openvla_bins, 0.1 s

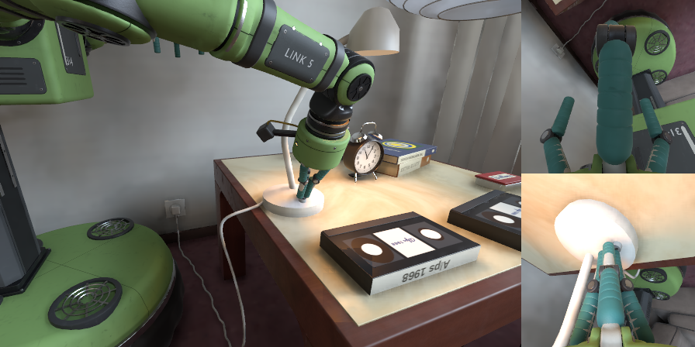R 83 35 505, -12 73 67, 26 68 -69, 2. L -202 -293 642, 0 95 32, 35 30 -89, 102. Camera 690, 0 -95 -32

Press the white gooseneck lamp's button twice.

128 128 128 128 128 128 0 128 128 128 128 128 128 255
